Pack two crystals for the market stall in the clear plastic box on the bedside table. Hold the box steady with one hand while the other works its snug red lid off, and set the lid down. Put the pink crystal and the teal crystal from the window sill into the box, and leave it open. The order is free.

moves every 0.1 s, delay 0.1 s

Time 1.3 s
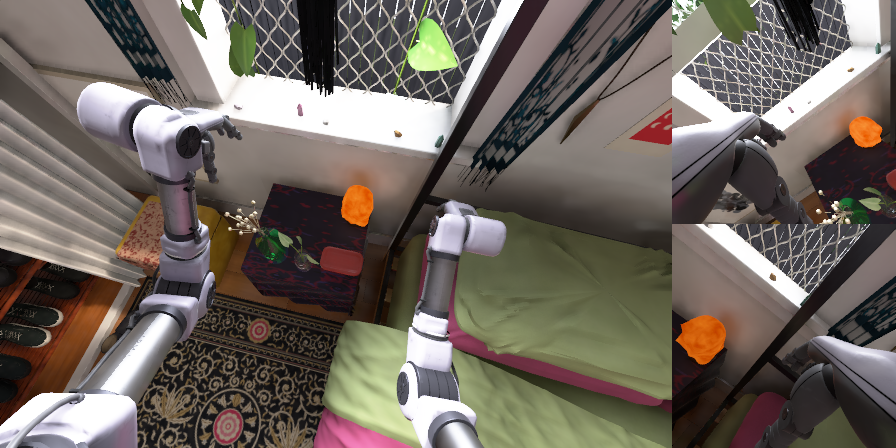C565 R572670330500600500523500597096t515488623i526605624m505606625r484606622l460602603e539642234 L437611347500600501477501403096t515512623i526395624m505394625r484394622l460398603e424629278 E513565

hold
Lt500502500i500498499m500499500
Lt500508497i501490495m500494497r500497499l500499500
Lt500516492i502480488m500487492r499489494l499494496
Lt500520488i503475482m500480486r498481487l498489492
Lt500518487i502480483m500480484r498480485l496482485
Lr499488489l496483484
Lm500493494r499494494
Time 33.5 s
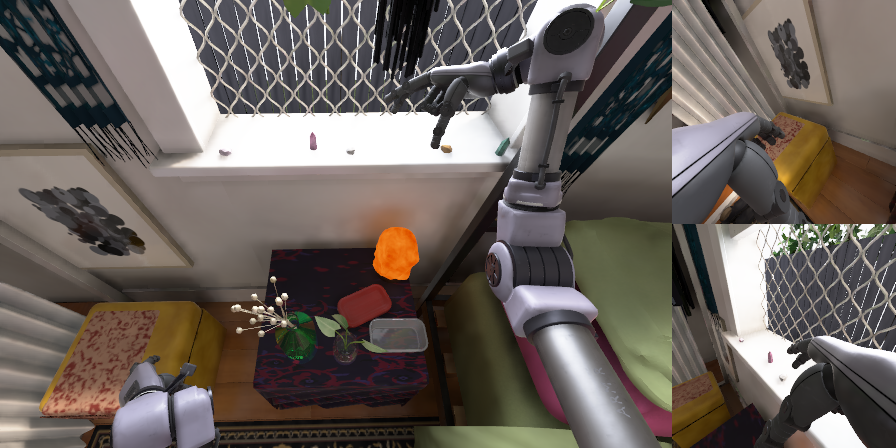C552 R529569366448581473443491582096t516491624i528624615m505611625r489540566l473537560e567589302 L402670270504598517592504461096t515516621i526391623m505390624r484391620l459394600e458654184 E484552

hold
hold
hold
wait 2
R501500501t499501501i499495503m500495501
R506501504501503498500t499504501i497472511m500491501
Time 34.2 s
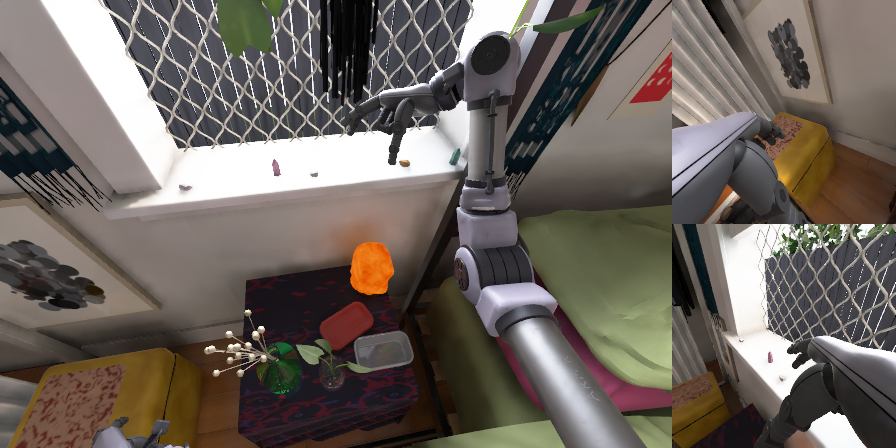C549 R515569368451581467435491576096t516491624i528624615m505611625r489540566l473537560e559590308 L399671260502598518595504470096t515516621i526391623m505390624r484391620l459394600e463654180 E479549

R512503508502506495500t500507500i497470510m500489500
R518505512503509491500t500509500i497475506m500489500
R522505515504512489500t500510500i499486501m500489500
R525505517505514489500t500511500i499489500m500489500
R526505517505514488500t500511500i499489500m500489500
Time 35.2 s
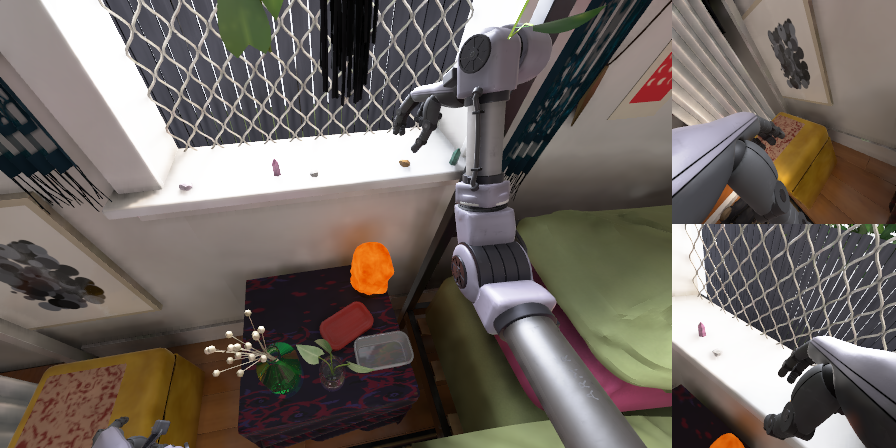C549 R537574383473596495468496595051t515514625i523579626m505580625r489540566l473537560e558589308 L399671260502598518595504470096t515516621i526391623m505390624r484391620l459394600e463654180 E479549

R523505514505514487500t500500499i500499500m500498500r500500499
R521505513505514487500t500502500i500499500m500499501r500499500
R520505512505514487500i500501500m500499500r500500501
R519505511504514487500m500499500
R518505511504514487500l500500501
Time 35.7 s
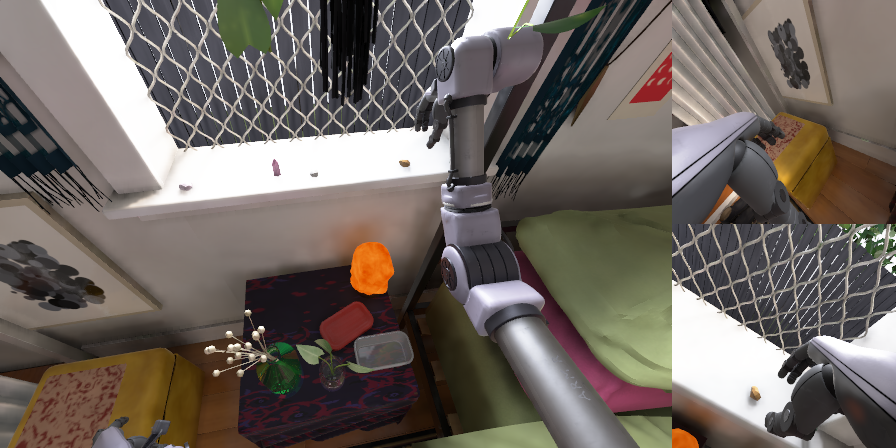C549 R550577390495600507491493599047t515516624i523578625m505578625r489540566l473537559e554589308 L399671260502598518595504470096t515516621i526391623m505390624r484391620l459394600e463654180 E479549

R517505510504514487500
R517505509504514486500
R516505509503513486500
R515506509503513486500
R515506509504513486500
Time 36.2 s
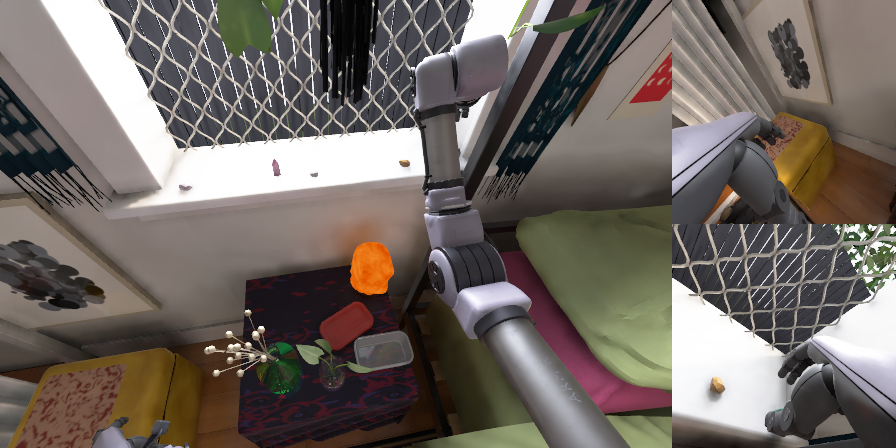C549 R560579395520597510513487598047t515516624i523578625m505578625r489540567l473537560e549589308 L399671260502598518595504470096t515516621i526391623m505390624r484391620l459394600e463654180 E479549

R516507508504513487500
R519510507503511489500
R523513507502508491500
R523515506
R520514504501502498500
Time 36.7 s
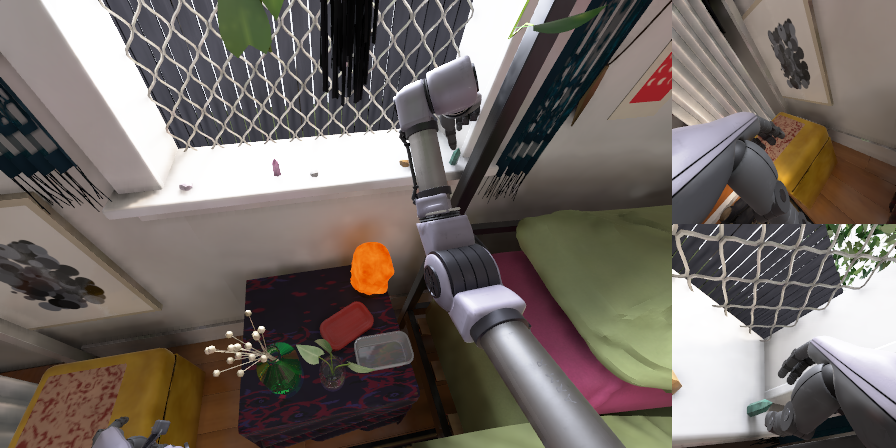C549 R571583399540591509527478594047t515516624i523578625m505578625r489540567l473537560e547591307 L399671260502598518595504470096t515516621i526391623m505390624r484391620l459394600e463654180 E479549

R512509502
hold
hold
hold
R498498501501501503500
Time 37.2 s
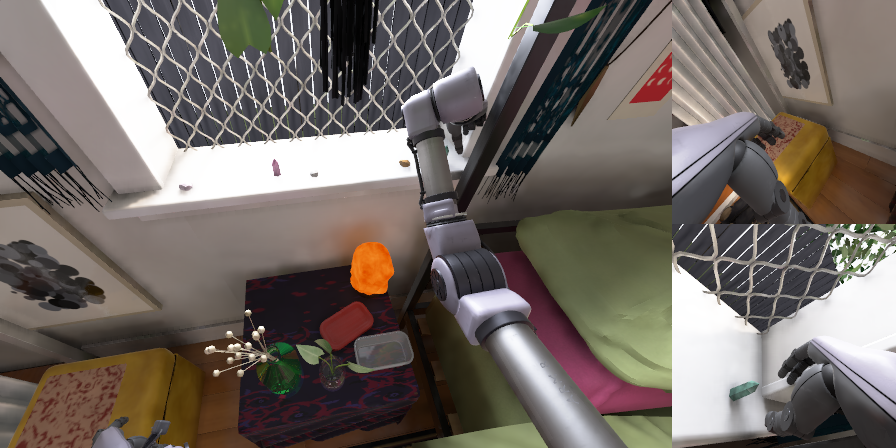C549 R575586400541591510528477593047t515516624i523578625m505578625r489540567l473537560e551594307 L399671260502598518595504470096t515516621i526391623m505390624r484391620l459394600e463654180 E479549

R495496502502503506500
R493495504504505510500
R491496504505506512500
R491499504505506513500
R491502504505506512500
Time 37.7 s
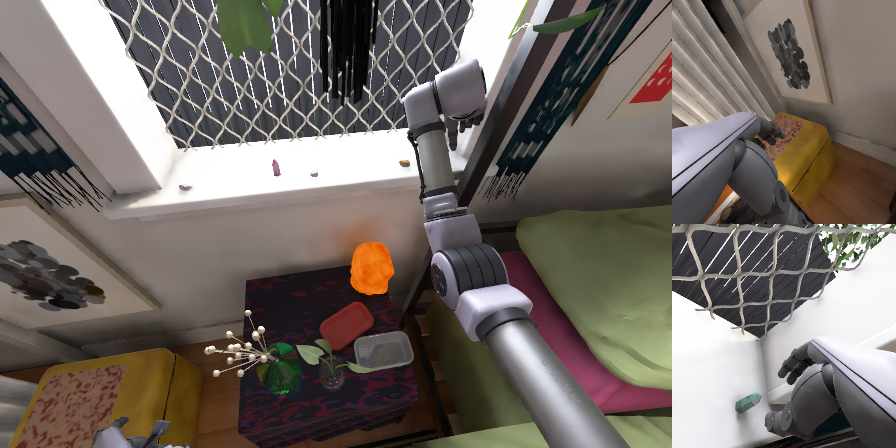C549 R571585401528595513538477590047t515516624i523578625m505578625r489540567l473537560e550591307 L399671260502598518595504470096t515516621i526391623m505390624r484391620l459394600e463654180 E479549

R493503503504505510500
R495502502503503507500
R498501501502501504500
hold
hold
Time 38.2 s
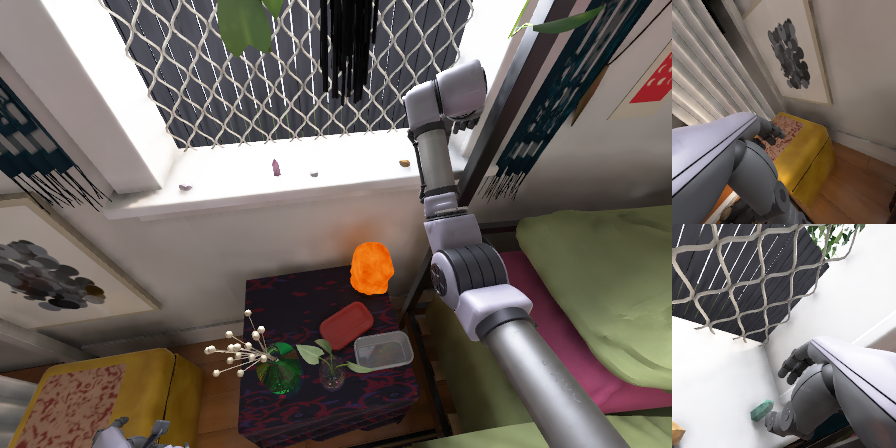C549 R568586403516597517546478586047t515516624i523578625m505578625r489540567l473537560e550591307 L399671260502598518595504470096t515516621i526391623m505390624r484391620l459394600e463654180 E479549

hold
R500506500t500503500i500497500m500497500
R500512500t500505500i500495500m500495500
R500518500
R500518500t500504500i500496500m500495500
R500517500t500504500i500496500m500496500
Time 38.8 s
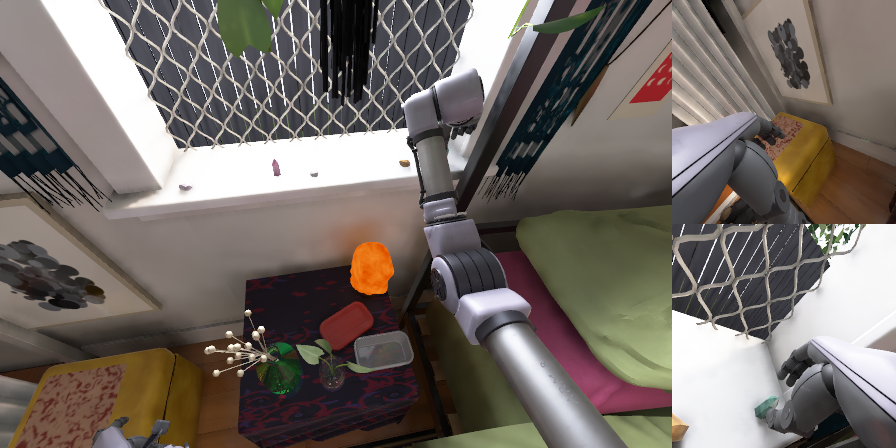C549 R568590403516597517546477586038t515520625i523574625m505573625r489540567l473537560e550594306 L399671260502598518595504470096t515516621i526391623m505390624r484391620l459394600e463654180 E479549

R500513500t500504500i500496500m500495500
R500507500t500504500i500496500m500496500
Rt500505500i500496500m500496500
Rt500505500i500496500m500495500
Rt500505500i500496500
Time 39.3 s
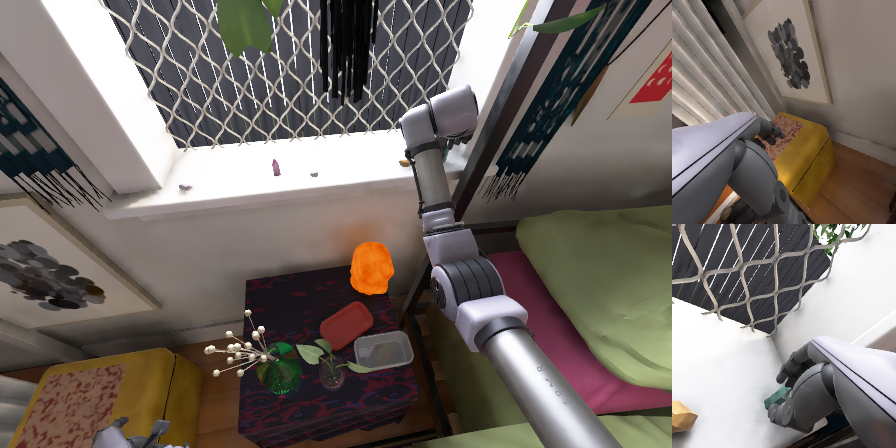C549 R568596403516597517546478586026t515526625i522568625m505567625r489540567l473537560e551598305 L399671260502598518595504470096t515516621i526391623m505390624r484391620l459394600e463654180 E479549

Rt500505500i500496500m500495500
Rt500505500i500496500m500495500
Rt500505500i500496500m500495500
Rt500500499i500496500m500501500
Ri500496500
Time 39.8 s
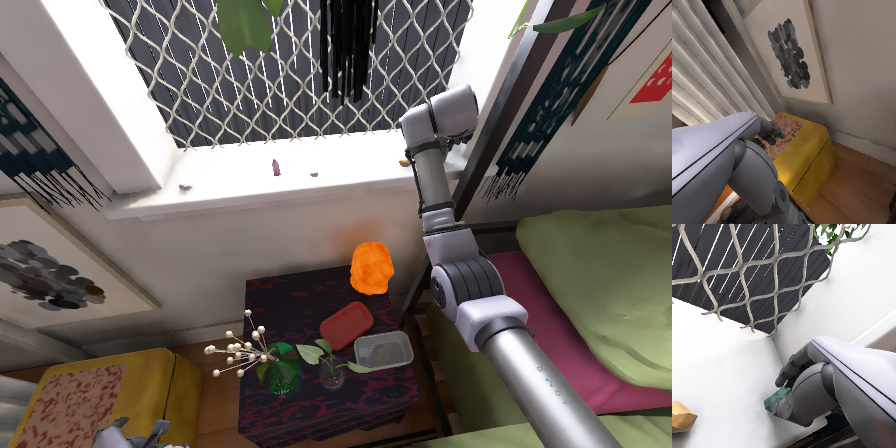C549 R568596403516597517546477586014t515532625i522561625m505561626r489540567l473537560e551598305 L399671260502598518595504470096t515516621i526391623m505390624r484391620l459394600e463654180 E479549

R500499500m500501499
R500490499t500509498i500499499m500495498r500500499l500500499
R500480497t500512498i500498499m500493498r500500497l500500497
R499474496t500509498i500499499m500495499
R500476494r500500497l500500497
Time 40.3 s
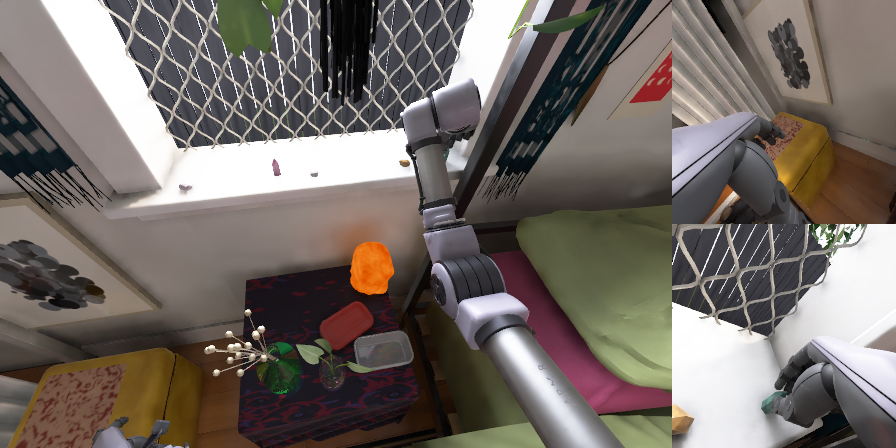C549 R568592402516597517546477586005t515538623i521558625m505558624r489540565l473537559e551596306 L399671260502598518595504470096t515516621i526391623m505390624r484391620l459394600e463654180 E479549

R500485496t501503499i500498499m500498499r500500497l500500498
Rt500495502i500500501m500500501r500500503l500500503
Rt499497503i500500502m500498502
R500500500i500499501
Rt500502501i500496500m500496500
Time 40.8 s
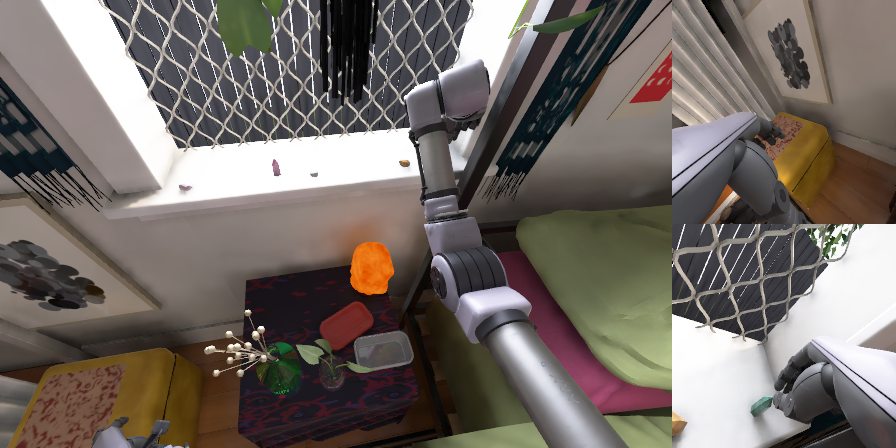C549 R568585401516597517546478586002t515539624i521557625m505556625r489540565l473537559e550593307 L399671260502598518595504470096t515516621i526391623m505390624r484391620l459394600e463654180 E479549

Rt500505500i499494500m500496500
Rt500502500i500498500m500499500
Rt500499500i500502500m500502500
R501501502t500491500i501510500m500510500
R501502503t500482500i501516500m500517500
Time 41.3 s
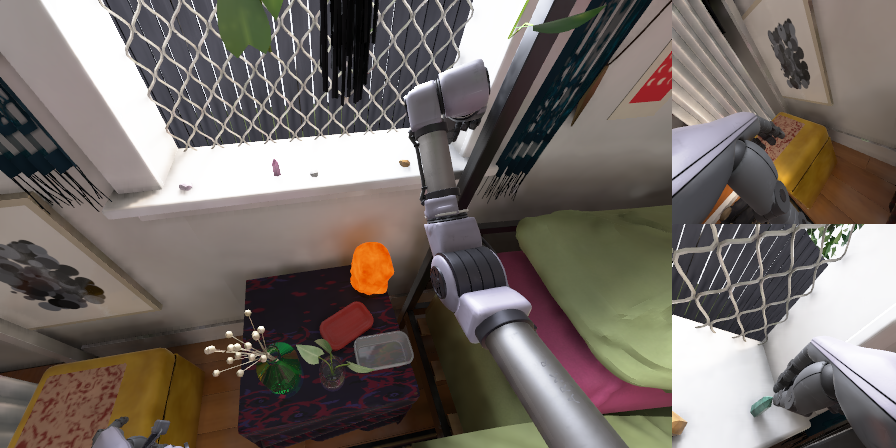C549 R568585401516597517546478586000t515541625i521554626m505552625r489540566l473537560e550593307 L399671260502598518595504470096t515516621i526391623m505390624r484391620l459394600e463654180 E479549

R501503503t500481500i502518500m500517500
R501503503m500513500
R501503503
R501504503
R500507501
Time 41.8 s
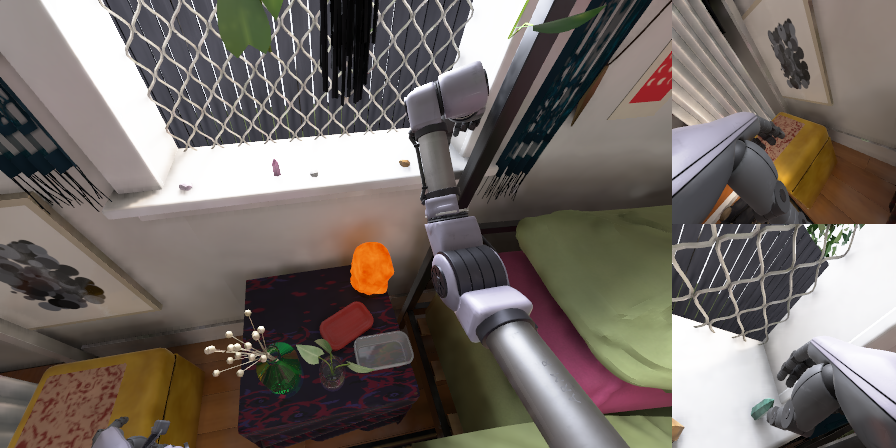C549 R569587402516597517546478586038t515521625i523574626m505574625r489540566l473537560e550592307 L399671260502598518595504470096t515516621i526391623m505390624r484391620l459394600e463654180 E479549

R500511500
R500512500
R500512500
R500512500
R500512500
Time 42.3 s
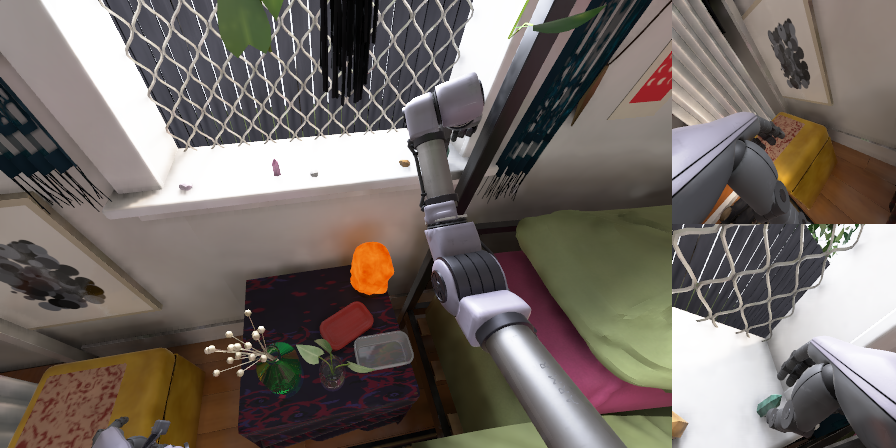C549 R569591403516597517546477586040t515520625i523574626m505574625r489540566l473537560e551595306 L399671260502598518595504470096t515516621i526391623m505390624r484391620l459394600e463654180 E479549

R500512500
R500510500
R500505500
hold
hold
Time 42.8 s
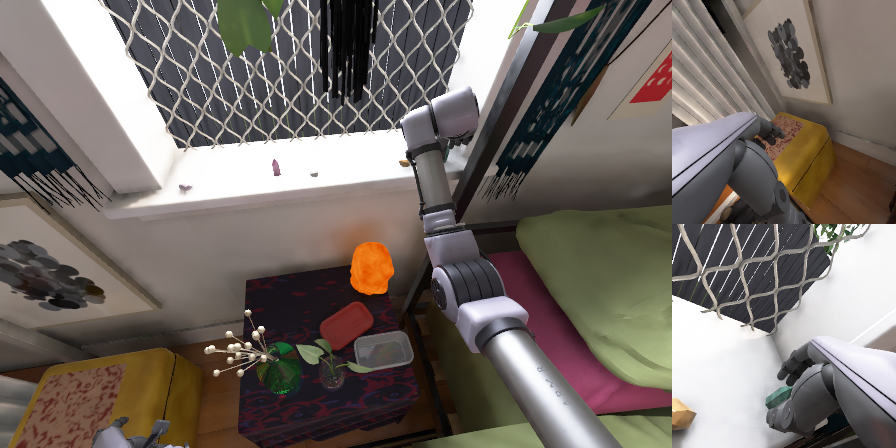C549 R569597402516597517546478586040t515520625i523574626m505574625r489540566l473537560e552599305 L399671260502598518595504470096t515516621i526391623m505390624r484391620l459394600e463654180 E479549

Rt500505500i500496500m500497500
Rt500507500i499494500m500495500
Ri499494500m500495500
Rt500506500i499494500m500495500
Rt500505500i499494500m500495500
Rt500505500i499494500m500495500
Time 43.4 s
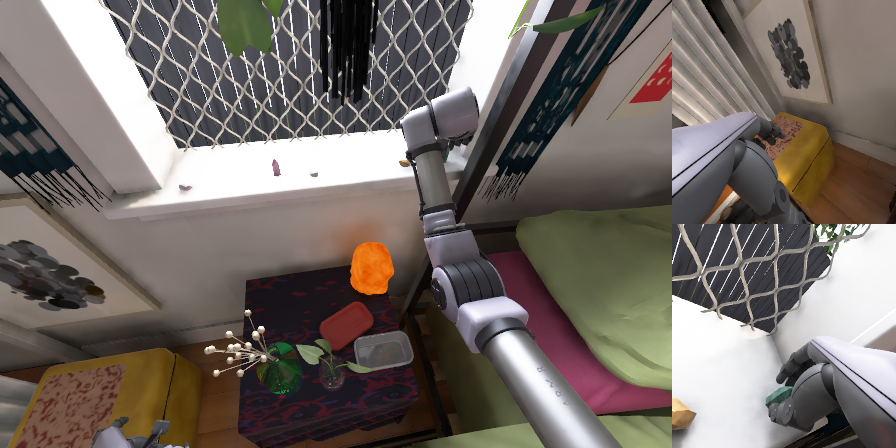C549 R569596402516597517546478586026t515527625i522567626m505569625r489540566l473537560e552599305 L399671260502598518595504470096t515516621i526391623m505390624r484391620l459394600e463654180 E479549

Rt500505500i499493500m500495500
Rt500505500i499493500m500495500
Rt500506500i499493500m500495500
Rt500501499i500498499m500494499
Rt501507498i500495498m500497499r500500499l500500499
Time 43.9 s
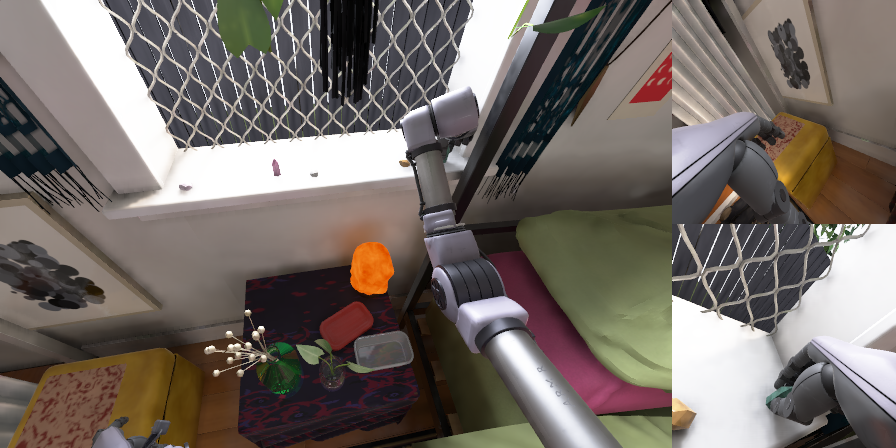C549 R569596403516597517546477586012t515533625i521558626m505561626r489540566l473537560e552599305 L399671260502598518595504470096t515516621i526391623m505390624r484391620l459394600e463654180 E479549

Rt502514495i499493497m500496497r500500497l500500498
Rt502516495l500500497
Rt501514496m500496498r500500497
Rm500495498r500500497l500500498
Ri499493498r500500497l500500498
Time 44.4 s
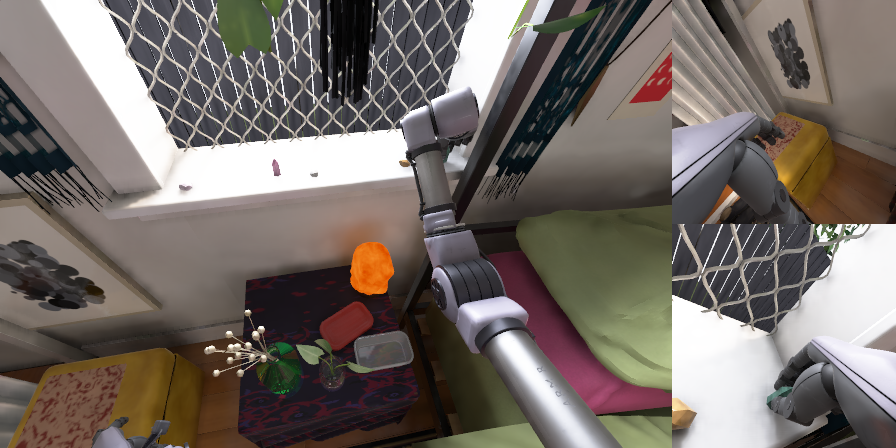C549 R569597402516597517546478586009t515535624i521557626m505561625r489540563l473537557e552599305 L399671260502598518595504470096t515516621i526391623m505390624r484391620l459394600e463654180 E479549

Rt502513496m500494498r500500497l500500498
hold
Rr500501497l500501498
hold
hold
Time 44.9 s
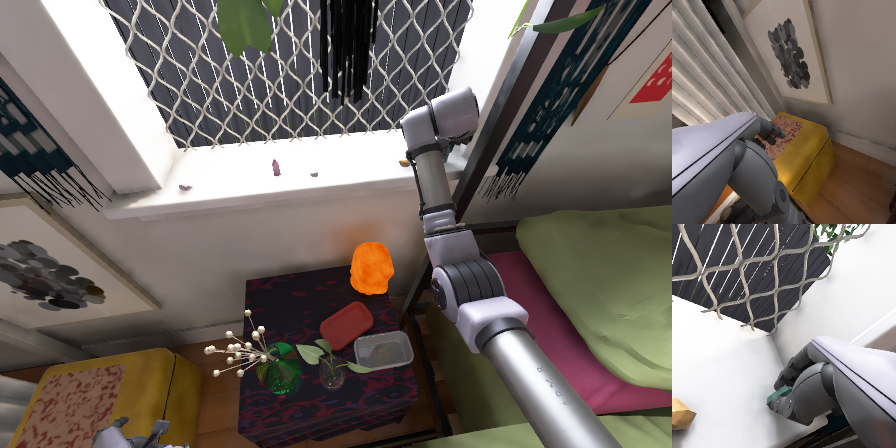C549 R569597402516597517546478586009t515535625i521557626m505561625r488541558l473538554e552599305 L399671260502598518595504470096t515516621i526391623m505390624r484391620l459394600e463654180 E479549

Rr500501498l500501498
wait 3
Rr500501500l500501499
R500498500
R500493500
R498486500
R496480499
R494480498
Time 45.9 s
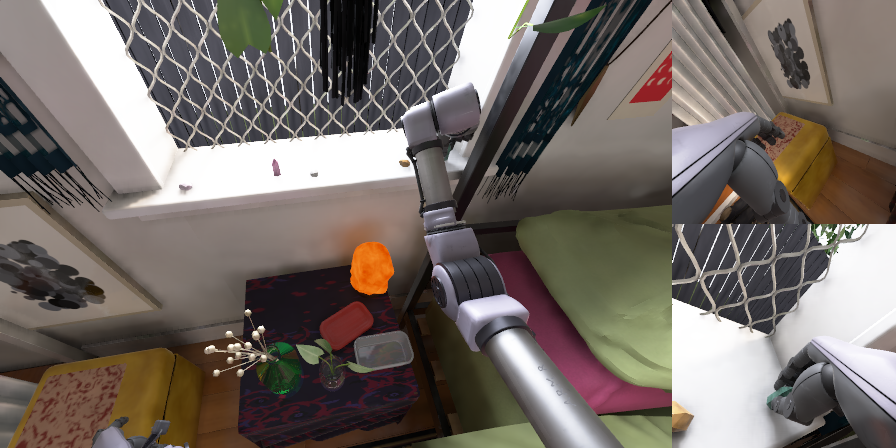C549 R568594402516597517546478586009t515535625i521557626m505560625r488543556l472540551e551597306 L399671260502598518595504470096t515516621i526391623m505390624r484391620l459394600e463654180 E479549

R495482498
R496487498
R498493499
hold
hold
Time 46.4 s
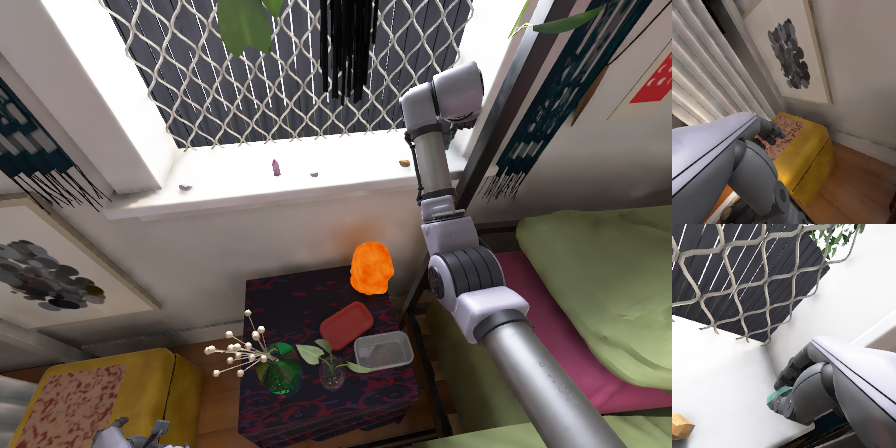C549 R566586402516597517546477586009t515535625i521557626m505560625r488543556l472540551e549592307 L399671260502598518595504470096t515516621i526391623m505390624r484391620l459394600e463654180 E479549

R494501494499496500500
R487501487498492500500
R479503478498487500500
R474505471498483501500t502514495i499492497
R471508466499480501500t502516494i499491496m500493497
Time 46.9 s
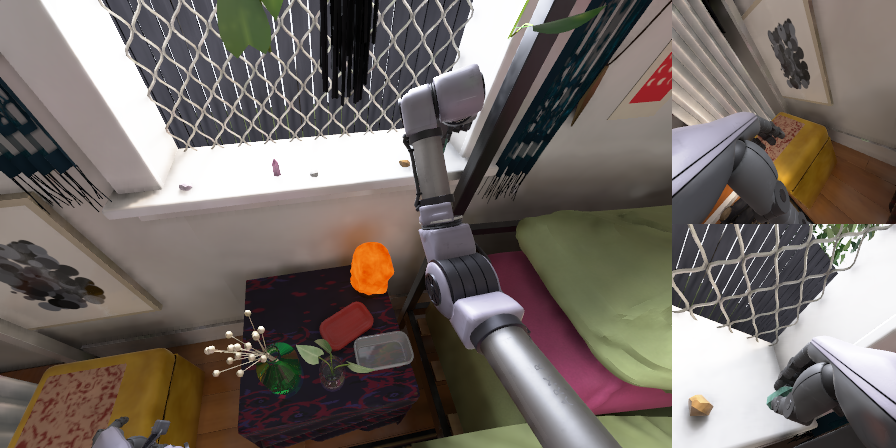C549 R561587397515597517537479590009t515535625i521557626m505560625r488543556l472540551e548597305 L399671260502598518595504470096t515516621i526391623m505390624r484391620l459394600e463654180 E479549

R471510463500480501500t502518494i499490496
R473515460501480502500
R474520458501480502500i499491497
R476527457501480502500
R477531458501479502500
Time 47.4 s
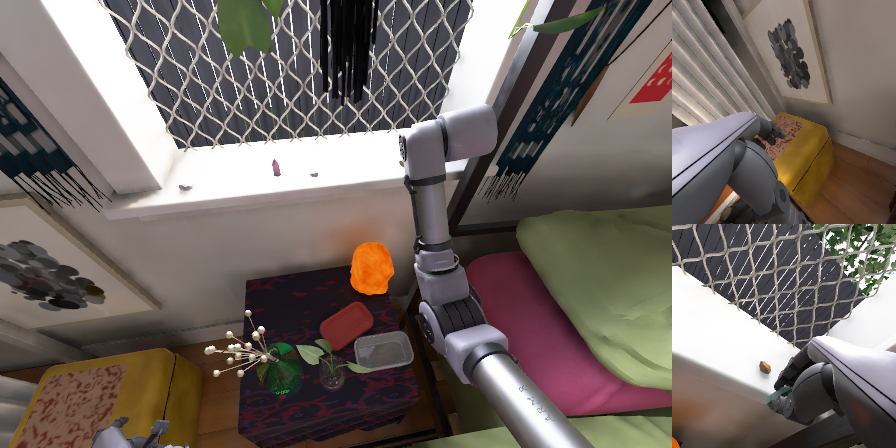C549 R547593378507597522504478597009t515535624i521557625m505560625r488543556l472540551e548616296 L399671260502598518595504470096t515516621i526391623m505390624r484391620l459394600e463654180 E479549

R479536459501479501500
R481538461500479501500
R483540464499480500500
R485540467498480499500
R486542469498479498500
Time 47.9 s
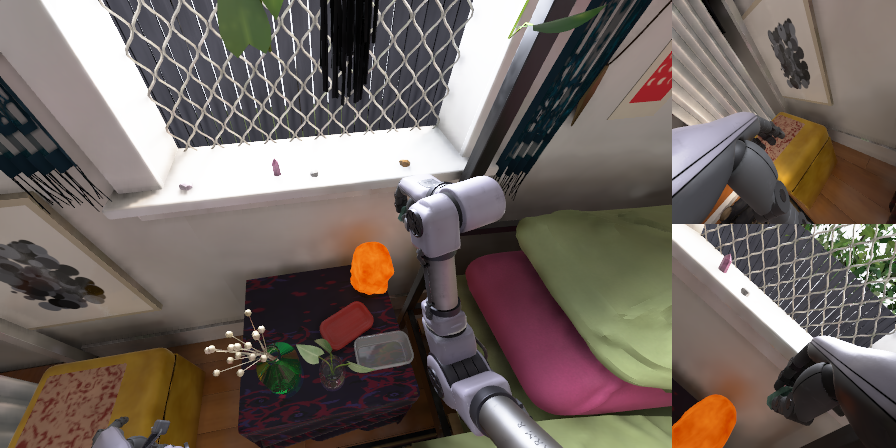C549 R536611358498597525470476592009t515535624i521557626m505560625r488543556l472540551e554635279 L399671260502598518595504470096t515516621i526391623m505390624r484391620l459394600e463654180 E479549

R488541472498480498500
R489541473497480498500
R489541473497480497500
R490541473497479497500
R491540473497480498500
